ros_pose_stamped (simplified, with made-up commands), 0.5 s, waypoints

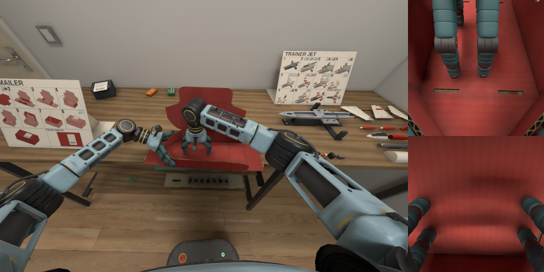R 502 2 836, 0 0 -100, 9 100 0, 90, tips 19 -53 131, 19 53 131, -19 54 130, -19 -53 131. L 502 88 847, -10 -86 -50, -99 11 1, 112, tips 19 91 116, 19 -86 120, -19 -74 126, -19 77 124. Base. Head -4 48. Camera 129 -3 1340, 67 -5 -74, -7 -100 0
right_pose: {position: {x: 0.5020, y: 0.0023, z: 0.8357}, orientation: {x: -0.047, y: -0.999, z: 0.002, w: 0.001}}
right_gripper: {position: 0.0902}
right_thumb: {thumb_x: 0.0187, thumb_y: -0.0534, thumb_z: 0.1313}
right_index: {index_x: 0.0186, index_y: 0.0530, index_z: 0.1307}
right_middle: {middle_x: -0.0186, middle_y: 0.0542, middle_z: 0.1305}
right_ring: {ring_x: -0.0186, ring_y: -0.0530, ring_z: 0.1311}
left_pose: {position: {x: 0.5019, y: 0.0878, z: 0.8472}, orientation: {x: 0.577, y: -0.646, z: 0.331, w: 0.375}}
left_gripper: {position: 0.1117}
left_thumb: {thumb_x: 0.0187, thumb_y: 0.0905, thumb_z: 0.1162}
left_index: {index_x: 0.0186, index_y: -0.0855, index_z: 0.1200}
left_middle: {middle_x: -0.0186, middle_y: -0.0743, middle_z: 0.1257}
left_ring: {ring_x: -0.0186, ring_y: 0.0769, ring_z: 0.1240}
base: {forward: 0.0000, left: 0.0000, turn_left: 0.000}
head: {pan: -0.067, tilt: 0.839}

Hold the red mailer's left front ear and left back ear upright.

right_pose: {position: {x: 0.5005, y: 0.0001, z: 0.8219}, orientation: {x: -0.048, y: -0.999, z: 0.001, w: 0.001}}
right_gripper: {position: 0.0883}
right_thumb: {thumb_x: 0.0196, thumb_y: -0.0525, thumb_z: 0.1319}
right_index: {index_x: 0.0186, index_y: 0.0520, index_z: 0.1327}
right_middle: {middle_x: -0.0186, middle_y: 0.0516, middle_z: 0.1314}
right_ring: {ring_x: -0.0186, ring_y: -0.0535, ring_z: 0.1309}
left_pose: {position: {x: 0.5019, y: 0.0878, z: 0.8352}, orientation: {x: 0.578, y: -0.647, z: 0.329, w: 0.374}}
left_thumb: {thumb_x: 0.0187, thumb_y: 0.0871, thumb_z: 0.1181}
left_index: {index_x: 0.0186, index_y: -0.0806, index_z: 0.1231}
left_middle: {middle_x: -0.0186, middle_y: -0.0677, middle_z: 0.1286}
left_ring: {ring_x: -0.0186, ring_y: 0.0710, ring_z: 0.1273}
base: {forward: 0.0001, left: 0.0006, turn_left: 0.000}
